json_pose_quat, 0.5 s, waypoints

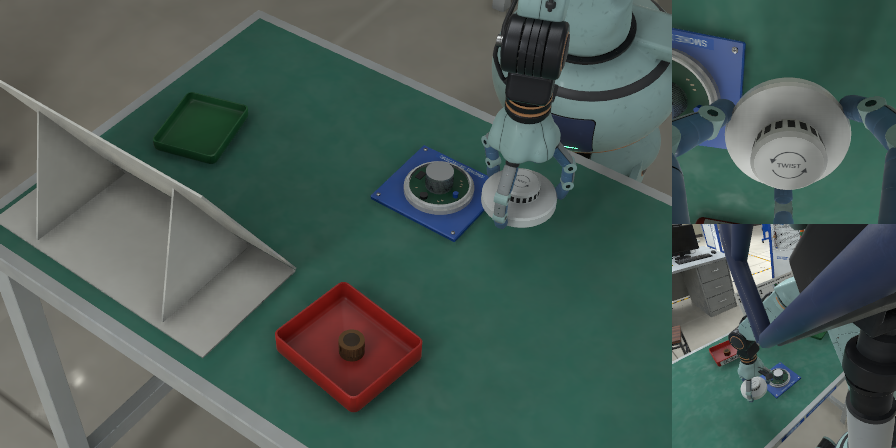R 382 76 73, 0 1 -100, 45 89 0, 96, tips 0 -52 146, 50 29 147, -50 28 147. Base. Camera 1457 449 1172, -59 -37 -72, -51 86 -3
{"arm": {"position": [0.382, 0.076, 0.073], "rotation": [0.001, -0.234, -0.972, -0.002], "gripper": 0.096, "thumb": [0.000, -0.052, 0.146], "index": [0.050, 0.029, 0.147], "middle": [-0.050, 0.028, 0.147]}, "base": [0.000, 0.000, 0.000]}

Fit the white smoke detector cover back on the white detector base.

{"arm": {"position": [0.370, -0.034, 0.077], "rotation": [0.003, -0.234, -0.972, -0.001], "gripper": 0.081, "thumb": [0.000, -0.017, 0.138], "index": [0.003, 0.002, 0.132], "middle": [-0.003, 0.001, 0.132]}}
